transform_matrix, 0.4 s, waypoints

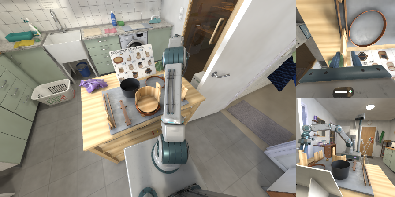R 697 -293 1053, 26 3 -97, -11 99 0, 36. Base. Head -18 51. Camera -4 126 1548, 60 -20 -78, -31 -95 0
matrix: -0.961 -0.105 0.255 0.697 -0.102 0.994 0.026 -0.293 -0.256 -0.001 -0.967 1.053; gripper: 0.036
base: 0.000 0.000 0.000
head: -0.317 0.889

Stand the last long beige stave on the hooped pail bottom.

matrix: -0.963 -0.105 0.247 0.697 -0.101 0.994 0.029 -0.293 -0.249 0.003 -0.969 1.053; gripper: 0.000
